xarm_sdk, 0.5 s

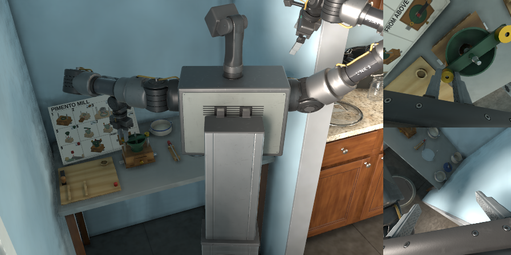R 217 -226 714, 52 20 -83, 85 -22 48, 110. L 401 506 145, 0 0 -100, -50 -87 0, 22. Base. Camera -1101 55 1201, 83 6 -55, 6 -100 -3
right.set_servo_cartesian([216.9, -225.8, 714.3, 150.2, -16.7, 84.6])
right.set_gripper_position(850)
left.set_servo_cartesian([401.3, 506.3, 145.5, -179.8, 0.0, -29.9])
left.set_gripper_position(173)
base.move(0.0, 0.0, 0.0)

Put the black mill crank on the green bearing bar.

right.set_servo_cartesian([217.1, -225.5, 714.3, 150.2, -16.7, 84.6])
left.set_servo_cartesian([401.7, 506.0, 149.2, -179.9, 0.0, -30.4])
left.set_gripper_position(282)
base.move(-0.1, 0.0, 0.0)
